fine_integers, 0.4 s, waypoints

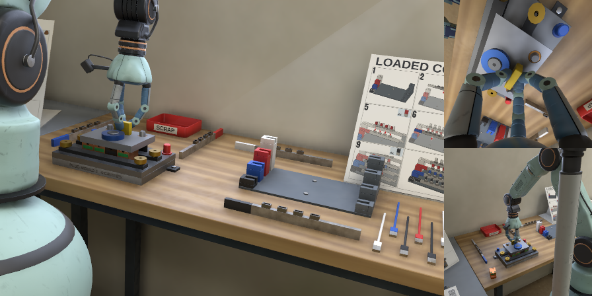R 410 67 85, -13 1 -99, 99 -1 -13, 4, tips 0 -19 146, 5 4 146, -4 4 145. Base. Camera -483 -500 381, 89 34 -31, 37 -92 7
40968,6738,8471,-21601,-21369,1351,436,0,-1862,14556,470,380,14579,-447,382,14535,0,0,0

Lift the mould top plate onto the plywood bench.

40968,6738,9671,-21594,-21367,1366,4972,0,1904,11792,-3492,-2053,9457,3437,-1950,9529,-31,-21,-1
